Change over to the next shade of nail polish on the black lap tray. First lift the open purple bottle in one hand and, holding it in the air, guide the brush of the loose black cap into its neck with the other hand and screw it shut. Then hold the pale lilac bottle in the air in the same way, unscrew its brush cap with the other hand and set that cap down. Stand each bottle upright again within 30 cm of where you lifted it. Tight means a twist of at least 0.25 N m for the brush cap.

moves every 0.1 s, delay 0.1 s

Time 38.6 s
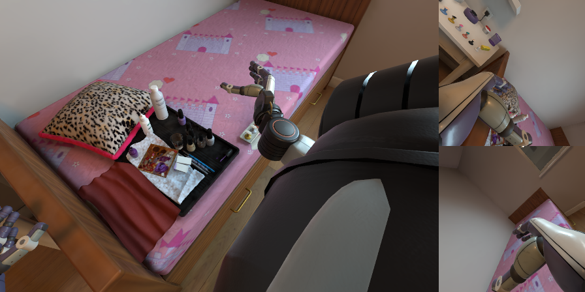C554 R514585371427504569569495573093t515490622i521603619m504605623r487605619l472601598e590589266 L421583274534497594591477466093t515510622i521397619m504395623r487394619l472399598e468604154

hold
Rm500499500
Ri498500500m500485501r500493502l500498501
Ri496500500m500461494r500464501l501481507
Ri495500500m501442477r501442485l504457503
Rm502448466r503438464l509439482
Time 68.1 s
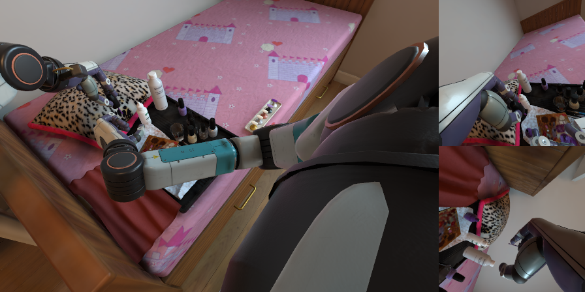C554 R440605343518539590402497521026t515516622i515579623m506536587r492531579l482532570e532596319 L428591356522597513510511401015t515471622i524440622m506441622r492471564l483469556e408543245

R510502504486506509500e510500500 L495494498506496499500t502487496i499505499m500508496l500500501
R510502504485505509500 L495494497506496499500
R510502504485505508500 L495494496506496500500
R510503504485505508500 L496494495505495500500
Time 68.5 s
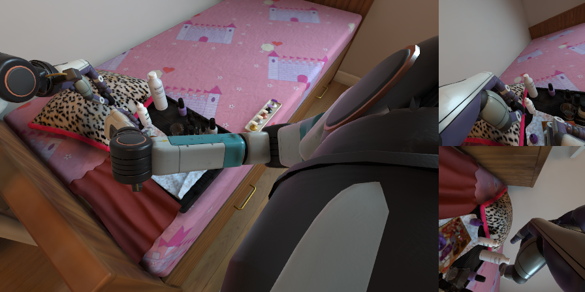C554 R445607344518560578405490530026t515516622i515579623m506536587r492531579l482532570e537595320 L425589356522595523517520403015t516471622i524440622m507442622r492471564l483469556e405544240

R510502504485505509500 L496494494504494500500
R510502504485505509500 L497494491503494500500
R510503504485505508500 L499495490501493500500e494499490
R511503505486506508500 L500496490499493501500
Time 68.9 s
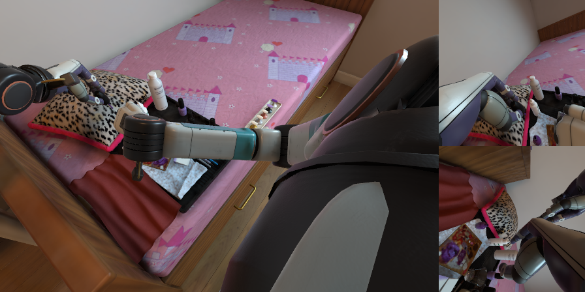C554 R449609346514579560409486540026t515516622i515579623m506536587r492531579l482532570e542595319 L424586353520593530525525407015t516471622i524440622m507442622r492471564l483469556e402546235

R511503505486506509500 L501496489498493501500
R511503504485505509500 L502497489497493501500
R511503504485505509500 L502498489497494501500
R510503505485505509500 L502498489496494501500t499487496m499506497
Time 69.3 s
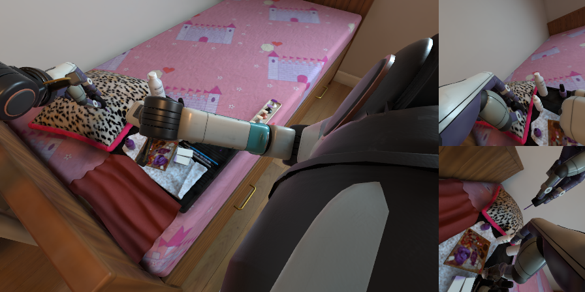C554 R453612347507592539415485551026t515516622i515579623m506536587r492531579l482532570e549595318 L424585348515594529535523409015t516471622i524440622m507442622r492471564l483469556e400546233

R508503506486505509500 L502498489496494501500i499504499
R505503506486505509500 L503497489496494501500
R501503507486505510500 L503498489496494501500
R496503508487505510500 L503498489496494501500
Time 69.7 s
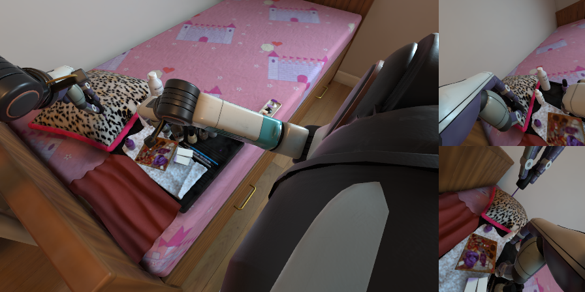C554 R456613349495598518422485560026t515516622i515579623m506536587r492531579l482532570e555594316 L425585343511596525543518412015t515471622i523440622m506442622r492471564l483469556e399545232

R492503508487506511500 L503498489495494501500
R489502509487506512500 L502498489495494501500
R488502509488506512500 L502498489496494501500
R487501510488506512500 L503498489496494501500
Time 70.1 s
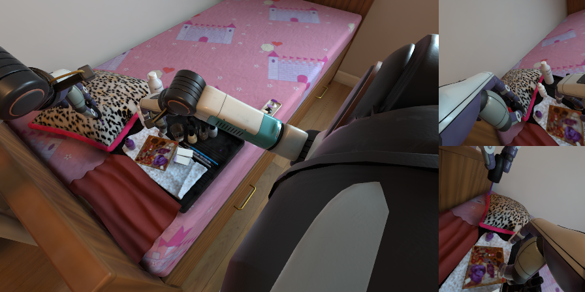C554 R451615352479598498430486570026t515516622i515579623m506536587r492531579l482532570e554596313 L425584338508598520551513415015t515471622i523440622m506442622r492471564l483469556e399544232

R487502509488505512500 L503498489496494501500
R488502509488505511500 L503498490496494501500
R488502509488506511500 L502498490496494501500e500493503
R487502509488506512500 L503498489495494501500
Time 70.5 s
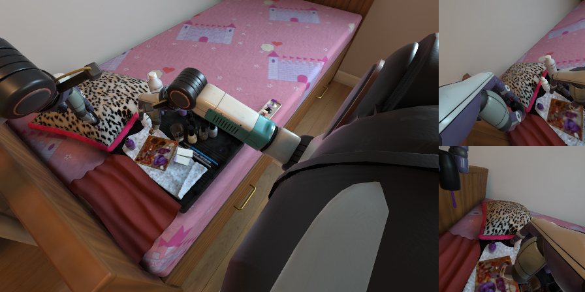C554 R445616356461591483438489578026t515516622i515579623m506536587r492531579l482532570e550599311 L426583333505599515559509420015t515471622i523440622m506442622r492471564l483469556e399542232

R487503509488506512500 L503498489495494501500
R487503509488506512500 L503499489496494501500
R487504509488506512500 L502498489496494501500
R487508508488506512500 L502498489496494501500
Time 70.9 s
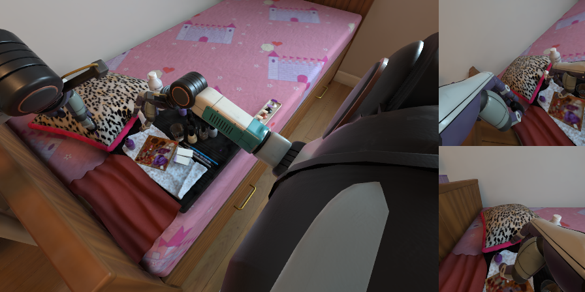C554 R438617359444577471447494585026t515516622i515579623m506536587r492531579l482532570e545601308 L428583328502600509566505425015t515471622i523440622m506442622r492471564l483469556e399540234

R488514508488505511500 L503498490496494501500
R492523505492504508500 L503499490496495501500
R496530503496502504500 L502499491496496500500
R499529500 L502498493497496500500
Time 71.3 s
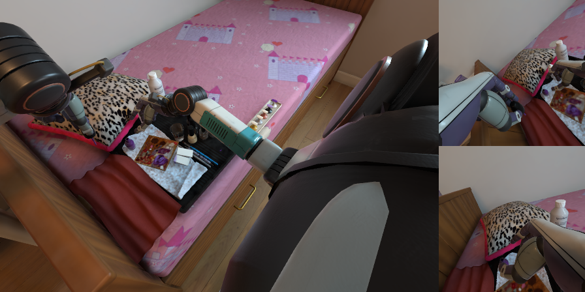C554 R433624362432564464454500589026t515516622i515579623m506536587r492531579l482532570e540604305 L428582323500600503572502431015t515471622i523440622m506442622r492471564l483469556e400539235

R500522500 L502498494498496501500
R500512499501501500500 L501499496498498501500
hold
hold
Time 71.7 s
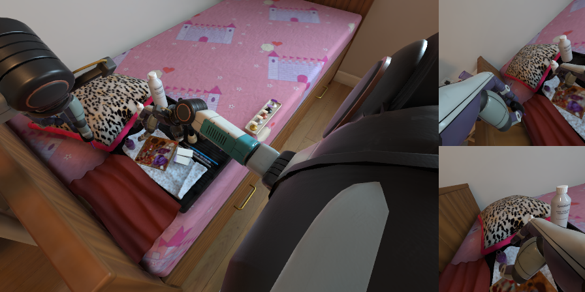C554 R433633362431563464454500589026t515516622i515579623m506536587r492531579l482532570e539604304 L429582321500600500575500434015t515471622i523440622m506442622r492471564l483469556e400538236

R501499500
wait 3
R500499500
hold
hold
R496506499t500503500i500505500
R491514498t500505500i500501500
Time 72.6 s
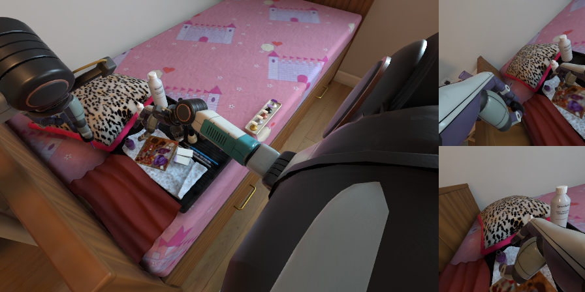C554 R433632362431563465454500589026t515516622i515579623m506536587r492531579l482532570e539604303 L429582321500600500575500434015t515471622i523440622m506442622r492471564l483469556e400538236

R488517497i500497500
R488516497t500501500i500501500
R489515496500499500500t500507499i500495500m500499498r500499497l500500499
R489514496t500501500i500503500m500500501r500500499l500500501
